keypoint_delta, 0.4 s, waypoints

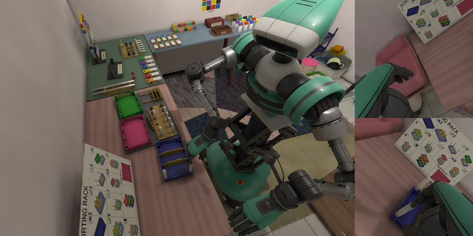R 57 782 409, -4 100 -4, -88 -6 -47, 21, tips 15 22 124, 15 72 125, 6 43 74, -10 40 66, -21 39 60. L 206 670 149, 0 100 1, 94 0 34, 96, tips 15 12 123, 21 -106 124, 4 -106 125, -13 -107 122, -28 -104 102. Base. Camera 907, -3 76 65, 100 4 0

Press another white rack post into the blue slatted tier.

R495506495514498512506502508t500498500i499504501m500500499r500500500l500500499 L498501500500501499501501497 B500500500
